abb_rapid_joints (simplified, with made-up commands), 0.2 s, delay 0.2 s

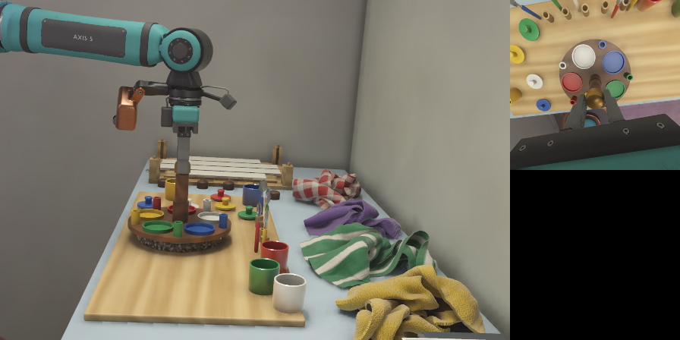R joints 11 2 90 0 87 160, 674 -118 164, 0 0 -100, 16 -99 0, 31. Camera 797 -1296 428, 2 98 -22, 100 0 7
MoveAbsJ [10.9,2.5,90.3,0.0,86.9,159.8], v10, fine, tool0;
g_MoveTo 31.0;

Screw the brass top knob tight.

MoveAbsJ [10.9,2.6,90.2,0.0,87.0,158.6], v10, fine, tool0;
g_MoveTo 41.0;
